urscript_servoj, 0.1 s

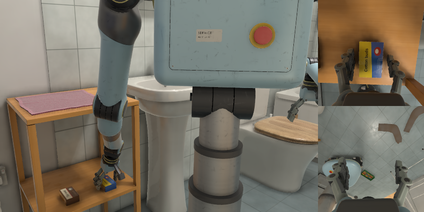R joints 24 24 84 23 -105 -2, 486 -406 723, 0 0 -100, 0 -100 0, 104. L joints 15 13 37 -4 -33 48, 400 444 419, 25 27 -93, 71 -70 -1, 77. Torso joints 381. Camera -648 70 1075, 96 12 -26, 13 -99 0
servoj([0.4156, 0.4196, 1.4722, 0.4066, -1.8285, -0.0424]) # right
rq_move(0) # right
servoj([0.2540, 0.2328, 0.6476, -0.0739, -0.5710, 0.8331]) # left
rq_move(67) # left
set_torso([0.381])

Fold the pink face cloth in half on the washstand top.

servoj([0.4144, 0.4205, 1.4741, 0.4079, -1.8286, -0.0415]) # right
servoj([0.1970, 0.2377, 0.7717, -0.0609, -0.6395, 0.8333]) # left
